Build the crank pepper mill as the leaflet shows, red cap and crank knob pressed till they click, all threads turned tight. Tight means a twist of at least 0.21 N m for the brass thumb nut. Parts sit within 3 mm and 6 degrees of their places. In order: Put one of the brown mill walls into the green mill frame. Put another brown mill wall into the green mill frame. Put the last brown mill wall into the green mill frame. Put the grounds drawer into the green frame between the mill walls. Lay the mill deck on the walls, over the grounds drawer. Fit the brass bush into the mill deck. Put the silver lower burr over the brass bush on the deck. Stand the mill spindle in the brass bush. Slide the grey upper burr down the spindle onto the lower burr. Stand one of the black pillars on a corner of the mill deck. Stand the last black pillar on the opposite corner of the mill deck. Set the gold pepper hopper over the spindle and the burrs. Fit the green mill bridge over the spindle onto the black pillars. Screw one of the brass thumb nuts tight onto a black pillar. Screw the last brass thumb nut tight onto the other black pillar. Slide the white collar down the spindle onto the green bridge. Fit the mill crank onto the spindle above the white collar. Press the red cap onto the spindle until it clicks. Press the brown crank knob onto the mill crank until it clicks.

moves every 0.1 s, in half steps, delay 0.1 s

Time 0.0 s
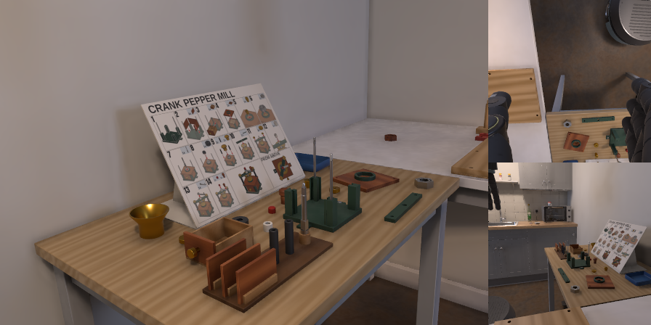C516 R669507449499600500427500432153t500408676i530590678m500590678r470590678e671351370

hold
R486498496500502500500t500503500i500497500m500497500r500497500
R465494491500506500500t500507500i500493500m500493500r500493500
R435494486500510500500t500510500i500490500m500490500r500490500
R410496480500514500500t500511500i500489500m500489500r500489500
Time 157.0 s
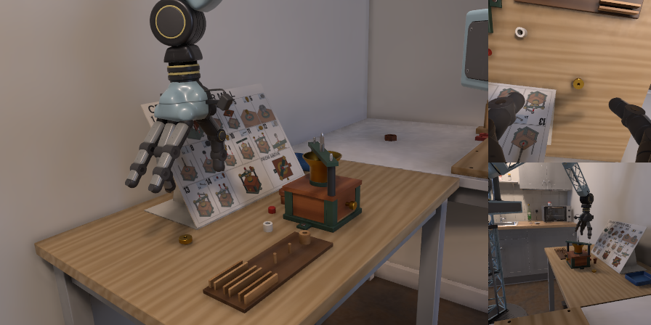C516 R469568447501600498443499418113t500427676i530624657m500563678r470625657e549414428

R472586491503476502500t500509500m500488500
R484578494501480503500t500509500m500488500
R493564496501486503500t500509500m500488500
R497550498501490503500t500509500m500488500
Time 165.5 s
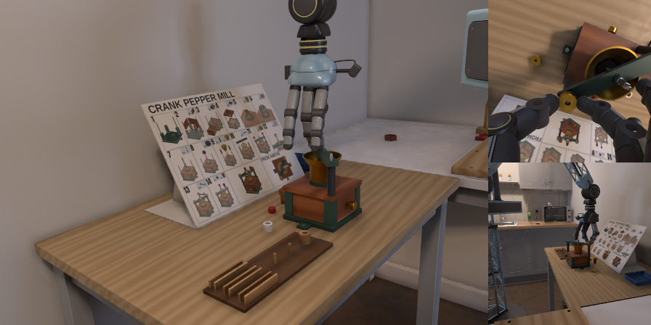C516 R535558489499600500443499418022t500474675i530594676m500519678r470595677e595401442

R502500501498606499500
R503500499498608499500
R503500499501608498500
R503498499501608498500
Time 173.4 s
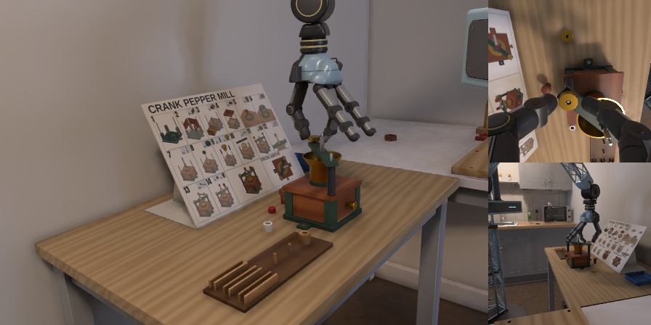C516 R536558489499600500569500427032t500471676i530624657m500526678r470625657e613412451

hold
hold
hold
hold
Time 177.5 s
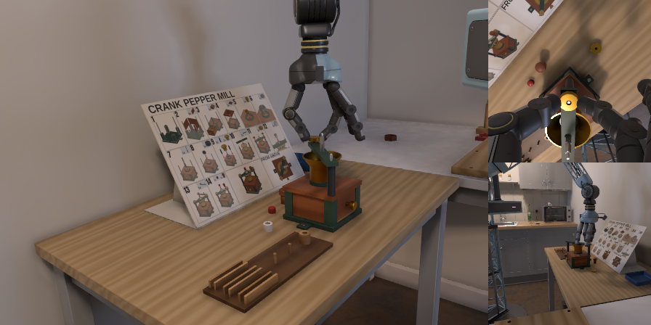C516 R536559490499600500600501494021t500476675i530596675m500520677r470595676e544402414

R500500500501598498500
R500500500501596498500
R500500500500596500500
R500500500500596500500
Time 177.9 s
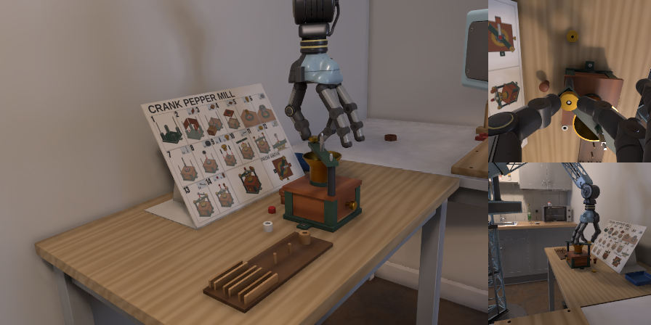C516 R535559490499600500564500423021t500476675i530595676m500520678r470595676e533409407

R502498501500592500500
R500498500500564500500
hold
R502500501500504500500
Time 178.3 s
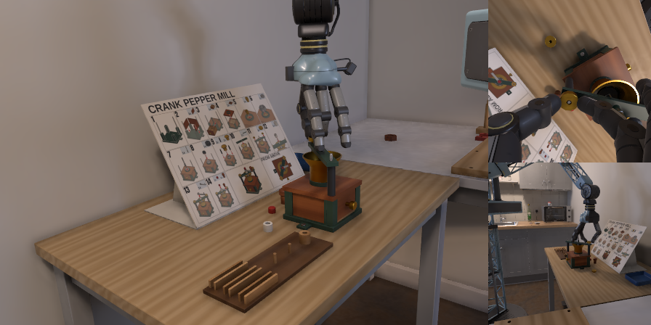C516 R535558490499600500524501403021t500476675i530595676m500520678r470595676e528412404

Rt500506499i500499500m500490497r500499500
Rt500504499m500494498
R503498499500498500500t500502500m500497499
R503498499501494498500t500500499i500501500m500499500r500501500
R501498498499482497500t500499500m500500499
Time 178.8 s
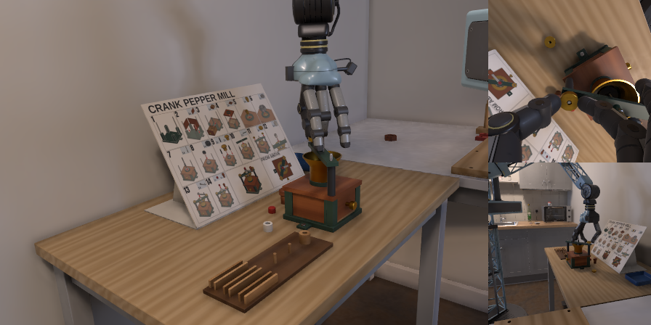C516 R536558490499600500524501403022t500476676i530594676m500521678r470594677e528412404

R500498500498470499500
R502498501500446500500t500499500m500501500e517486511
R501500498500422500500t500498499m500503500
R501500498500408500500t500497499m500503500
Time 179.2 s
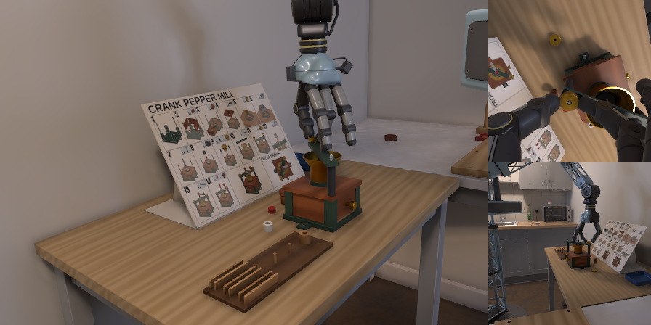C516 R536558490500600500552500415025t500475676i530595676m500522678r470595677e531409406

R502500501499402502500
R502498501499400502500t500498500
R500498500500400500500i500511494m500502500r500511494
R498500499500398500500t500500501i500517491r500517491
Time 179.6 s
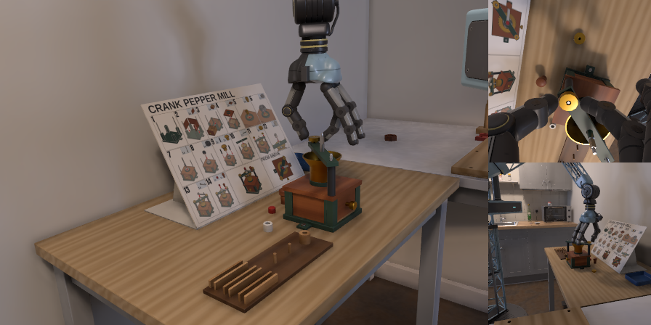C516 R536558490500600500595500470030t500472675i530595676m500525678r470595677e540404411

R500500500499398502500t500500501i500523486r500517490e541482525
R502500501499398502500r500515490
R500498500500396500500i500511491
R500500500500394500500i500507493r500509493
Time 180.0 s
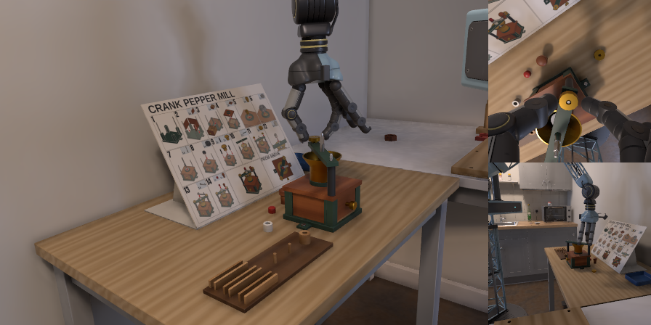C516 R536558490500600500594500535031t500472676i530616664m500526678r470612668e547401415

R500500500499394502500i500506495r500505496
R502498501499394502500r500505496
R500498500500392500500r500505495
R500500500500390500500r500505495
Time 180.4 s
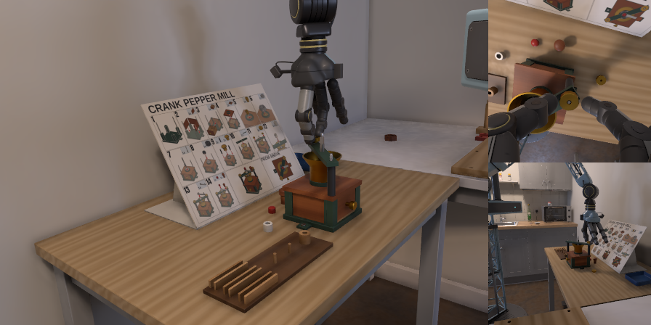C516 R536558490500600500542500591031t500472676i530625657m500526678r470619662e557398421

R500500500499388502500r500504496
R502500501499388502500
R501498498500388500500
R499500497500388500500
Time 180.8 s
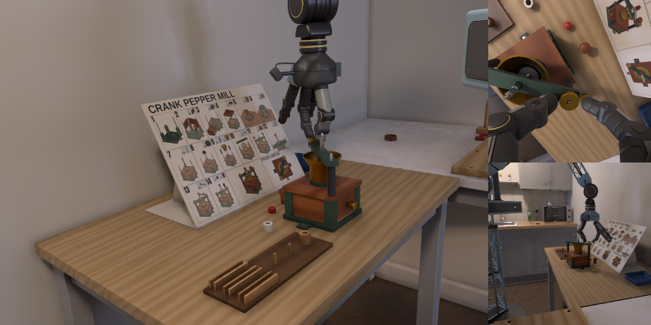C516 R535558490500600500462500593031t500472676i530624657m500526678r470620661e568397427

R498500499500388500500
R502500501497388501500r500505496
R502500501497388501500
R500500500500390500500
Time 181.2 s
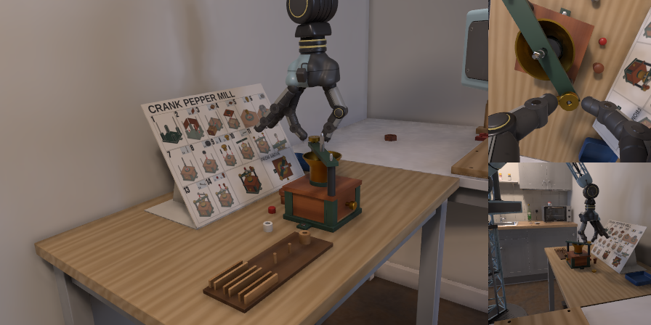C516 R535558490500600500406500535031t500472676i530624657m500526678r470621660e579397433

R501500498500392500500
R501500498499394502500
R501500498499394502500
R502500501500396500500
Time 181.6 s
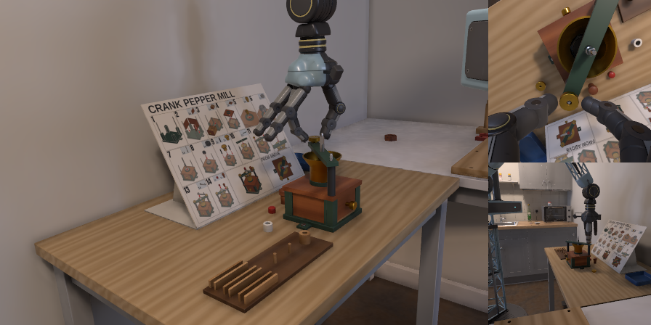C516 R535558490500600500410500456031t500472676i530624657m500526678r470625657e589400439

R501500498500398500500
R500500500499398502500
R502500501499398502500
R502500501500400500500
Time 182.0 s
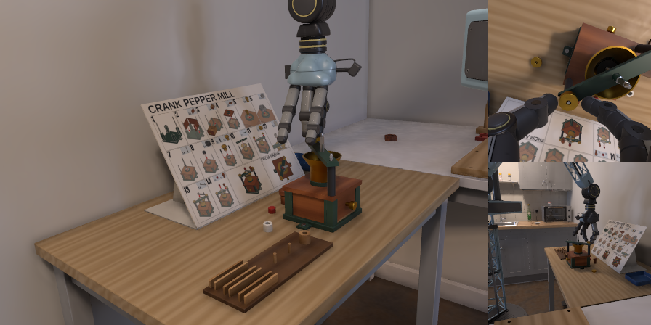C516 R535558489500600500465499406031t500472676i530624657m500526678r470625657e600404444

R501500498500402500500
R498500499500402500500
R500502500499404502500
R500502500499418502500
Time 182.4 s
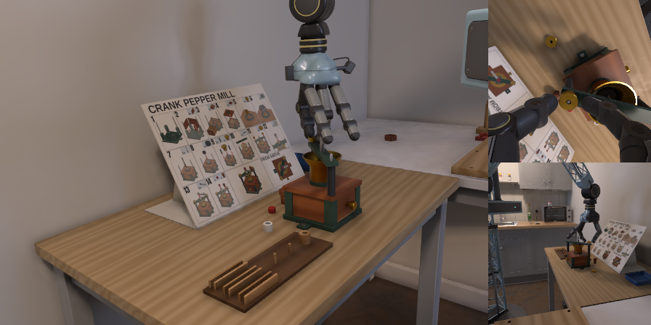C516 R535558489500600500537500407031t500472676i530624657m500526678r470625657e609409449

R500502500500452500500
hold
hold
hold
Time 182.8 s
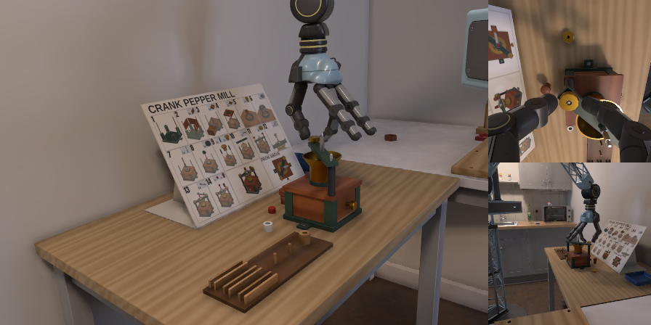C516 R535558490500600499570500428031t500472676i530624657m500526678r470625657e614412451

R503500499500506500500t500502500m500499500
R501498498501512503500t500505500m500496500
R500498500501524503500
R502500501500542500500t500505500m500496500
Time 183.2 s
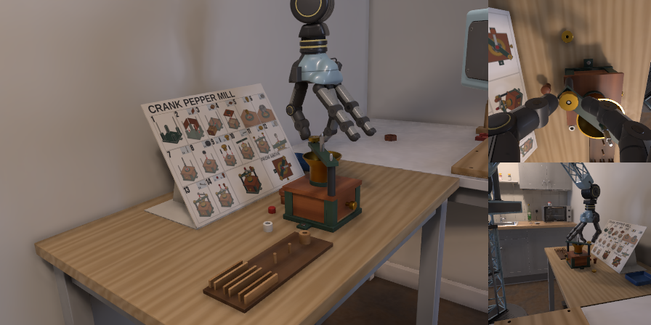C516 R535558489499600500567500425029t500473676i530624657m500525678r470625657e613412451

R502500501498566499500t500499500m500496501
R498500499500586500500t500503499m500497499r500499501
R499500497500596500500t500506498i500497503m500492497r500496504
R498498499500598500500t500510497i500492506m500487495r500493506
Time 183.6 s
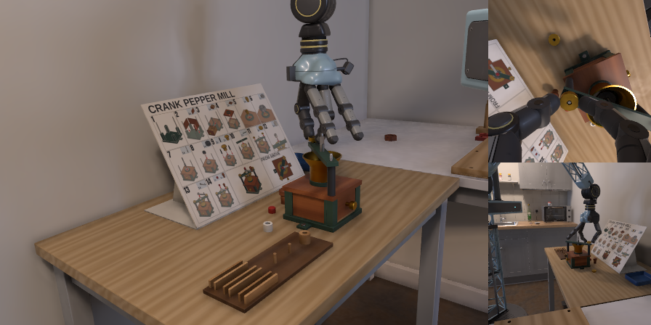C516 R535558490499600500528500404024t500475676i530624657m500522678r470625657e608408448

R500498500498600499500i500490508m500489496r500491507
R502498501498602499500t500511497m500488496r500489508
R500500500500604500500i500492506r500493505
R501500498500604500500i500492505m500487496r500497502
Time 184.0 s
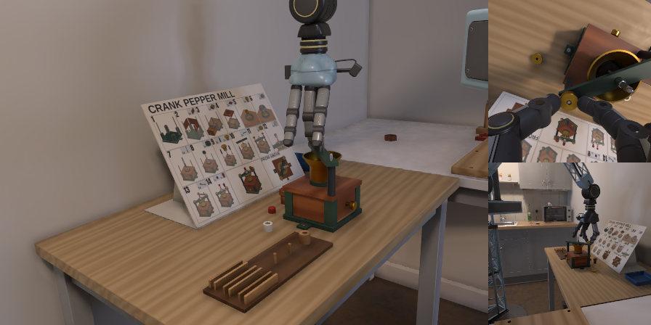C516 R535558490499600499456499410021t500477676i530616664m500520677r470612667e599403444

R501498498500604500500i500492505r500501499
R501500498498604499500i500492505r500502499
R500500500498606499500i500492505
R500500500498608499500i500492505
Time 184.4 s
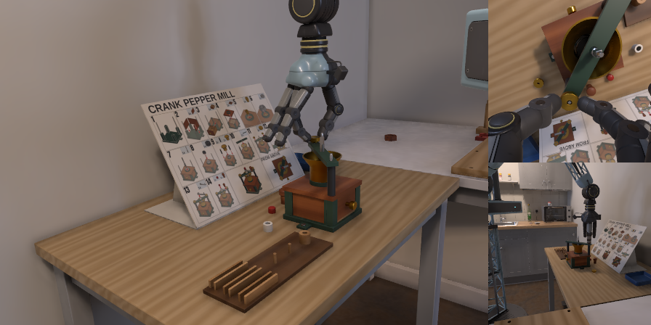C516 R535558490499600500406499466021t500477676i530607670m500521678r470605672e589399439

R501500498501610498500
R501500498501610498500
R500500500500610500500
R500500500500612500500
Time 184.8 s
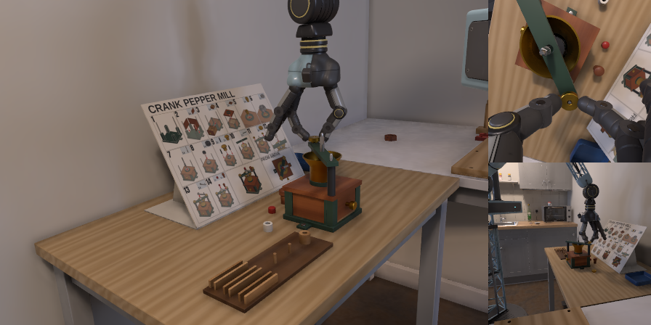C516 R535559490499600500415499553021t500477676i530599675m500521678r470607671e576397432

R500498500500614500500
R500500500498614499500
R500500500498614499500
R501500498500614500500e441504466
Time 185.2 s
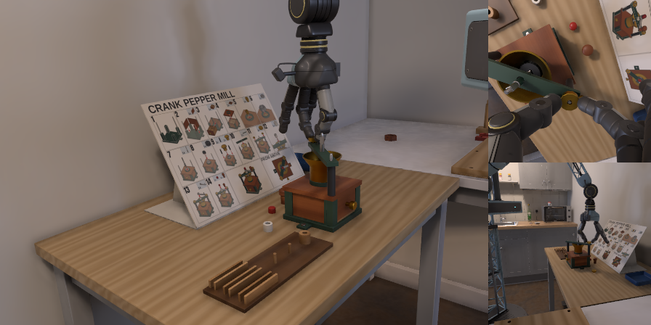C516 R535559490499600500472500596021t500477676i530599675m500521678r470607671e568397427

R501500498501612498500
R503500499501610498500
R502500501500610500500
R503500499500610500500
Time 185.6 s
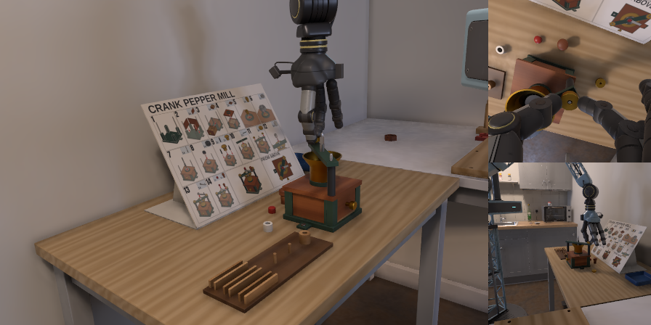C516 R536558490499600500560500580020t500477676i530599675m500521678r470607671e554399419

R503500499500608500500
R501500498500606500500
R501500498500604500500
R501500498499602497500
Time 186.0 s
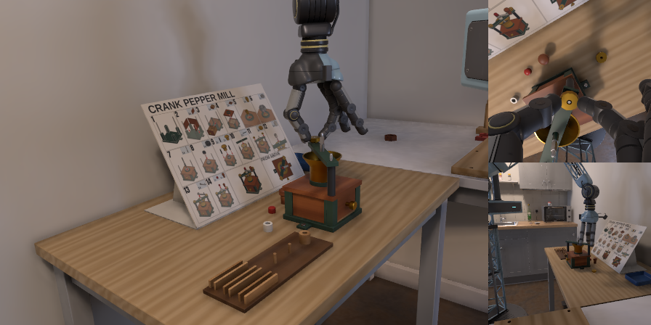C516 R536558490499600500597501523020t500477676i530599675m500520678r470607671e546401415

R501500498499600497500
R500500500500598500500
R501500498500596500500
R503500499500596500500
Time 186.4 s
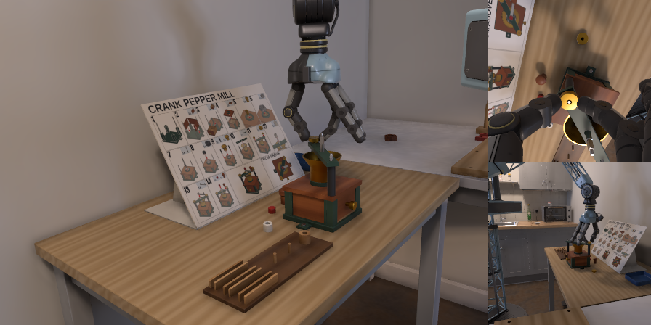C516 R536558490499600500587501451020t500477676i530599675m500520678r470607671e537406409

R501500498500596500500
R501498498500594500500e458532472
R500500500498568499500
R500500500499530497500
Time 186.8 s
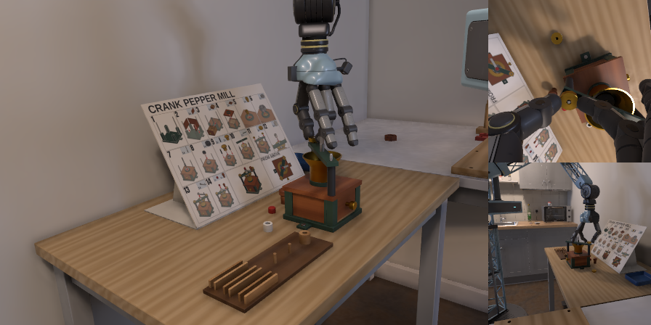C516 R535558490499600500528501404020t500477676i530599675m500520678r470607671e527413403

hold
hold
R503500499500496500500t500509496m500490496
R503498499500492500500t500504499m500495499
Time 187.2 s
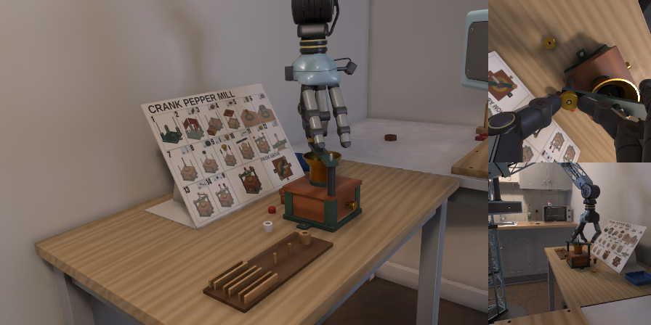C516 R535558490500600500522500403020t500477676i530599675m500520678r470607671e527413403

R503498499500480500500t500499500m500500501r500501500
R503498499500464500500m500501500
R503498499500440500500t500499500
R500500500500418500500t500499500m500501499
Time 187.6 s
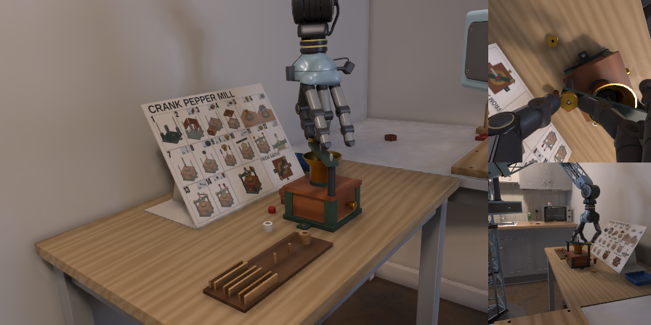C516 R536558490500600500536500407023t500475676i530599675m500521679r470607671e528412404

R498500499499406502500t500498500m500502500r500499501
R500500500499402502500t500495500i500505497m500505500r500502499
R502498501500400500500t500496499i500514491r500510493
R500498500500400500500t500497499i500515491r500509494
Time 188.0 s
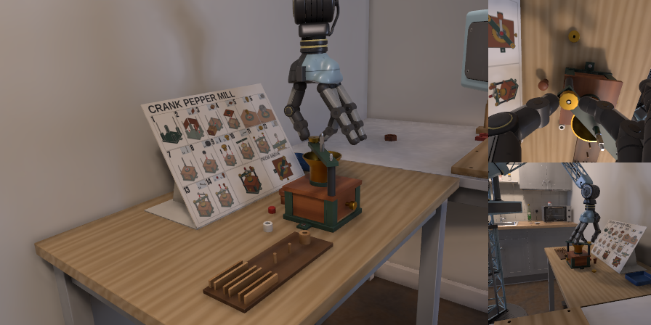C516 R536558490500600500585500447027t500473677i530599675m500523678r470608670e536406409

R500498500500398500500t500500499i500516489m500501500
R502500501499398502500i500513490r500507495
R502500501499398502500t500501500i500507494r500509492e543482526
R500500500502396501500i500509492
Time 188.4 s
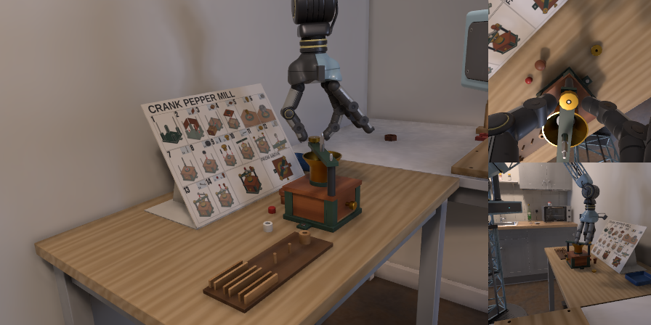C516 R536558490500600500598500519033t500471676i530616664m500527678r470617664e546402414

R499500497502394501500i500509492
R500498500500392500500r500503497
R502498501499392502500i500505496r500503497
R500500500499392502500i500503497
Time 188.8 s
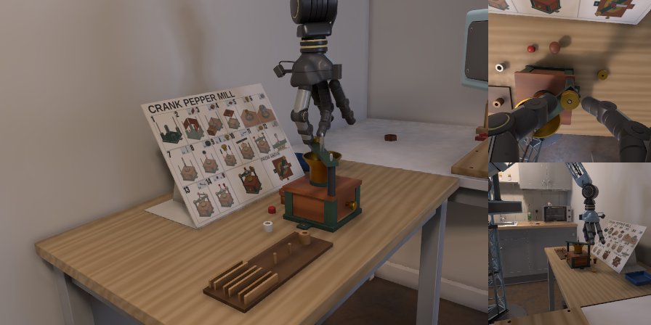C516 R536558490500600501556500583032t500471676i530622659m500527678r470620661e555398420

R500500500500390500500i500501499r500503497
R500498500500388500500r500503497
R500500500500386500500r500503497
R500500500500386500500r500503497
